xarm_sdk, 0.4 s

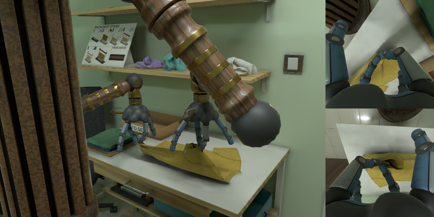R 449 -215 170, 0 0 -100, 68 73 0, 0, tips 0 -10 176, 115 0 177, 0 9 175, -122 0 175. L 453 133 108, 0 0 -100, 3 100 0, 1, tips 0 11 175, 116 0 177, 0 -9 174, -116 0 177. Base. Camera -436 -726 617, 75 59 -28, 61 -79 -4
right.set_servo_cartesian([448.5, -214.6, 169.5, 179.9, 0.0, 136.9])
right.set_gripper_position(0)
right.move_thumb(0.0, -10.4, 175.6)
right.move_index(115.4, 0.0, 177.1)
right.move_middle(-0.1, 9.2, 174.7)
right.move_ring(-121.8, 0.1, 175.0)
left.set_servo_cartesian([452.9, 133.5, 108.4, 179.8, 0.1, 178.2])
left.set_gripper_position(2)
left.move_thumb(0.0, 11.3, 175.5)
left.move_index(115.7, 0.0, 176.9)
left.move_middle(-0.1, -8.8, 173.7)
left.move_ring(-115.7, 0.1, 177.3)
base.move(0.0, 0.0, 0.0)

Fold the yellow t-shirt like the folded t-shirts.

right.set_servo_cartesian([419.0, -219.2, 146.8, 180.1, -0.2, 136.9])
right.move_thumb(0.0, -5.6, 172.8)
right.move_index(115.6, 0.0, 177.2)
right.move_middle(0.0, -0.4, 168.9)
right.move_ring(-121.4, 0.1, 175.2)
left.set_servo_cartesian([425.4, 133.5, 86.3, 180.0, -0.1, 178.1])
left.set_gripper_position(0)
left.move_thumb(0.0, 6.6, 172.8)
left.move_index(116.1, 0.0, 176.3)
left.move_middle(0.0, -1.2, 169.0)
left.move_ring(-116.1, 0.1, 176.6)
base.move(-0.1, 0.0, 0.0)
